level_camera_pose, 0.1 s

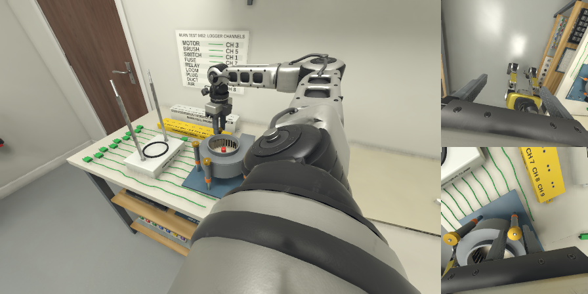R -4 338 552, 0 100 0, 58 0 82, 35. L -304 50 -131, 0 100 0, 40 0 91, 110. Base. Head -66 38. Camera 493, 0 61 79, 100 0 0
R499584388500600500558500582035 L424513217500600500540500591110 B500500500 E500500

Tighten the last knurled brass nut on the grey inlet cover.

R499584388500600500511500599035
